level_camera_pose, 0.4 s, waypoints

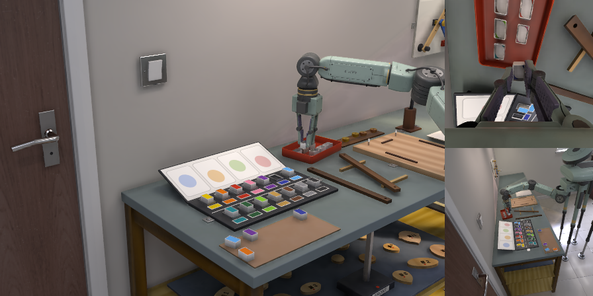R 267 618 1776, 0 100 0, 84 0 -54, 21. Base. Camera 685, 0 34 94, 100 1 0
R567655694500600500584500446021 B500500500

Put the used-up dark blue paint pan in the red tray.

R569658698500600500574500433011
